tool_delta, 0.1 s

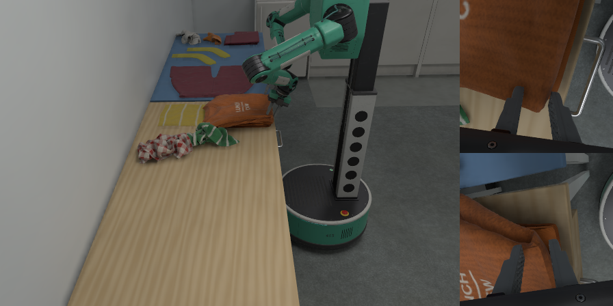R 195 1040 2116, -39 92 1, 92 39 -3, 30. L 191 1040 1879, -39 92 1, 92 39 -1, 30. Base. Camera 1896, -2 57 82, 100 3 0

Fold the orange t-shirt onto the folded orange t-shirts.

R500500500496500500503 L500502500495500500500
